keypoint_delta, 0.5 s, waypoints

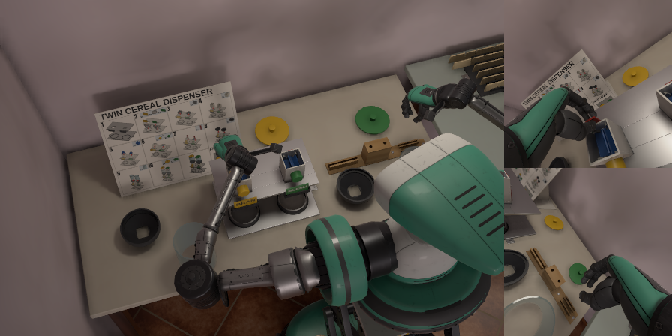R 446 1460 1024, 0 100 -1, -66 1 75, 12, tips 15 33 125, 24 61 125, 7 60 125, -10 40 66, -21 39 59. L -80 1468 885, -4 100 7, 32 8 -94, 2, tips 15 -38 124, 25 -54 125, 7 -55 125, -10 -43 56, -22 -41 51. Base. Camera 2464, -2 86 50, 100 2 0

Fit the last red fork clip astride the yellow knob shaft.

R500500500503500497497500504t500500500i500501500m500500500r500500500l500500500 L497493508508499476502502495t500504500i500494500m500496500r500502506l501502505 B500500500
